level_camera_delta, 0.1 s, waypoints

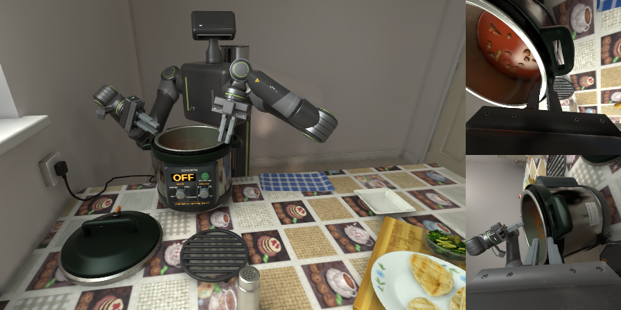R -265 284 835, 84 43 -33, -41 90 14, 15. L -26 291 755, -25 93 -26, 93 16 -32, 12. Camera 1281, 0 42 91, 100 0 0

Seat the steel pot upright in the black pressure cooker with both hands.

R499500500500502500500 L500496501499500501488
